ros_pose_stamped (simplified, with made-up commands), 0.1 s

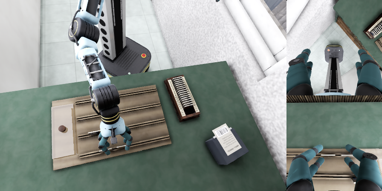R 487 -732 105, 41 -39 -82, -69 -72 -1, 54, tips 19 -35 131, 19 35 131, -19 35 131, -19 -35 131. L 494 -4 335, 0 0 -100, 0 -100 0, 112, tips 19 66 131, 19 -66 131, -19 -66 131, -19 66 131. Base. Camera 556 -771 759, -14 38 -92, 84 54 10
right_pose: {position: {x: 0.4870, y: -0.7315, z: 0.1051}, orientation: {x: 0.885, y: -0.358, z: 0.277, w: 0.108}}
right_gripper: {position: 0.0539}
right_thumb: {thumb_x: 0.0186, thumb_y: -0.0352, thumb_z: 0.1312}
right_index: {index_x: 0.0186, index_y: 0.0349, index_z: 0.1312}
right_middle: {middle_x: -0.0186, middle_y: 0.0347, middle_z: 0.1310}
right_ring: {ring_x: -0.0186, ring_y: -0.0347, ring_z: 0.1307}
left_pose: {position: {x: 0.4936, y: -0.0045, z: 0.3355}, orientation: {x: -1.000, y: 0.000, z: 0.001, w: 0.001}}
left_gripper: {position: 0.1117}
left_thumb: {thumb_x: 0.0186, thumb_y: 0.0661, thumb_z: 0.1310}
left_index: {index_x: 0.0186, index_y: -0.0661, index_z: 0.1310}
left_middle: {middle_x: -0.0186, middle_y: -0.0661, middle_z: 0.1310}
left_ring: {ring_x: -0.0186, ring_y: 0.0661, ring_z: 0.1310}
base: {forward: 0.0000, left: 0.0000, turn_left: 0.000}

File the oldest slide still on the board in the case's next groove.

right_pose: {position: {x: 0.4677, y: -0.7669, z: 0.1000}, orientation: {x: 0.881, y: -0.364, z: 0.279, w: 0.115}}
right_thumb: {thumb_x: 0.0186, thumb_y: -0.0354, thumb_z: 0.1312}
right_index: {index_x: 0.0186, index_y: 0.0352, index_z: 0.1312}
right_middle: {middle_x: -0.0186, middle_y: 0.0350, middle_z: 0.1310}
right_ring: {ring_x: -0.0186, ring_y: -0.0350, ring_z: 0.1307}
left_pose: {position: {x: 0.4938, y: -0.0043, z: 0.3355}, orientation: {x: -1.000, y: 0.000, z: 0.001, w: 0.000}}
base: {forward: 0.0001, left: 0.0001, turn_left: 0.000}
